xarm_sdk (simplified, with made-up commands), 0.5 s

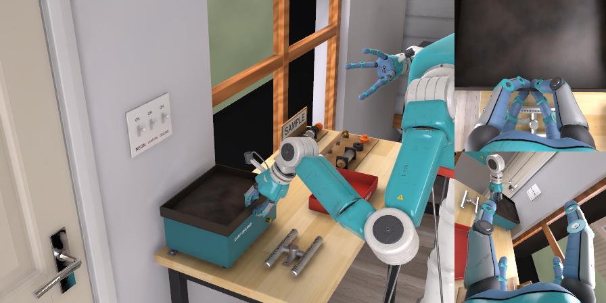R 342 -10 349, 34 94 -7, 94 -33 9, 126, tips 0 -73 123, 72 0 123, 0 72 123, -72 0 123. L 360 476 120, 54 12 -84, 72 -57 39, 8, tips 0 10 120, 8 0 120, 0 -11 122, -11 0 122. Base. Camera -397 1367 824, 62 -66 -42, -74 -67 -4
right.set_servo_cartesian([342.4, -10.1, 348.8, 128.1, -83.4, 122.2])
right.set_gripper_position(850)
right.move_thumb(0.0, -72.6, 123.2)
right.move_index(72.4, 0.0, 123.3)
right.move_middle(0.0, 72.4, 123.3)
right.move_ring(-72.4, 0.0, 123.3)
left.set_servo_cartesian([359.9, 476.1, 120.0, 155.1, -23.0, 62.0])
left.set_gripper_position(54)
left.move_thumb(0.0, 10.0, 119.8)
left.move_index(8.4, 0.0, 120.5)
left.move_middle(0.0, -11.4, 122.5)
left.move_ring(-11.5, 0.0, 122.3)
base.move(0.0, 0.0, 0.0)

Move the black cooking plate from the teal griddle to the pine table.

right.set_servo_cartesian([341.0, -11.0, 349.3, 127.0, -83.4, 123.3])
left.set_servo_cartesian([359.7, 474.3, 150.1, 152.8, -24.6, 62.5])
left.set_gripper_position(0)
left.move_thumb(0.0, -17.4, 97.1)
left.move_index(-30.6, -0.5, 76.0)
left.move_middle(-0.5, 30.7, 71.0)
left.move_ring(31.3, 0.0, 72.4)
base.move(0.2, 0.0, 0.0)
